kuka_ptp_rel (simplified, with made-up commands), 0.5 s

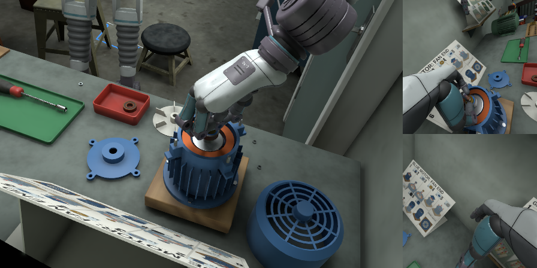R joints 84 37 -61 116 47 -97 64, 682 -70 364, 0 0 -100, 100 0 0, 119, tips 21 -14 152, 30 130 154, 6 130 155. L joints 103 66 -107 89 122 -47 -49, 691 381 188, -6 -4 -100, -54 84 0, 12, tips 24 -35 133, 26 -80 136, 9 -55 91. Torso joints 539. Base. Camera 1102 328 621, -68 6 -73, -4 99 12

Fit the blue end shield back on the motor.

R: PTP_REL {A1 -0.01, A2 0.05, A3 0.02, A4 0.09, A5 0.01, A6 -0.01, A7 0.03}
L: PTP_REL {A1 2.10, A2 0.66, A3 0.25, A4 1.00, A5 -0.54, A6 -1.78, A7 1.68}
L: GRIP(11.2)
L: SET_middle({middle_x 0.0, middle_y 0.2, middle_z 1.6})
